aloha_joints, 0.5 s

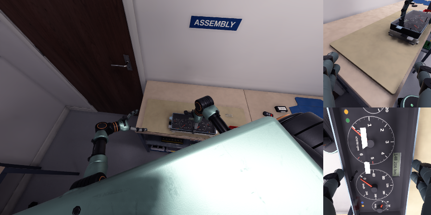R joints -13 21 104 20 -90 32, 346 -335 67, 0 0 -100, 89 -46 0, 116, tips 0 -67 146, 12 66 147, -12 66 147. L joints 11 -4 57 66 -71 -16, 478 -5 78, 15 -89 -42, -99 -16 0, 126, tips 0 75 145, 12 -74 147, -12 -74 147. Torso joints 933. Base. Head -20 60. Camera 116 -24 828, 47 -17 -87, -34 -94 0
[0.193, -0.063, 0.992, 1.153, -1.238, -0.284, 1.00, 0.000, 0.075, 0.145, 0.012, -0.074, 0.147, -0.012, -0.074, 0.147, -0.233, 0.360, 1.809, 0.350, -1.563, 0.563, 0.92, 0.000, -0.067, 0.146, 0.012, 0.066, 0.147, -0.012, 0.066, 0.147, 0.933, 0.000, 0.000, 0.000, -0.350, 1.046]

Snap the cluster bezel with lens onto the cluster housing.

[0.192, -0.063, 0.994, 1.154, -1.238, -0.284, 1.00, 0.000, 0.075, 0.145, 0.012, -0.074, 0.147, -0.012, -0.074, 0.147, -0.238, 0.366, 1.825, 0.355, -1.571, 0.570, 0.79, 0.000, -0.058, 0.148, 0.012, 0.057, 0.149, -0.012, 0.058, 0.149, 0.933, 0.000, 0.000, 0.000, -0.349, 1.046]
